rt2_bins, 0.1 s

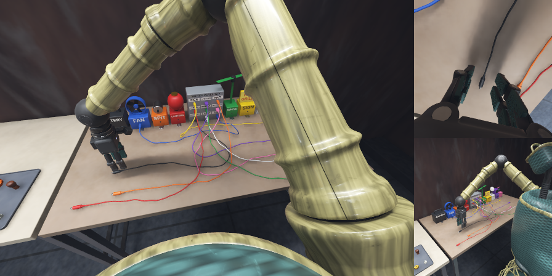R 603 234 66, 0 4 -100, -100 -9 0, 46. Base. Head -13 44. Camera 130 -19 589, 70 -16 -70, -22 -98 0

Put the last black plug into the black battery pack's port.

0 127 128 125 128 128 128 200 128 128 128 128 128
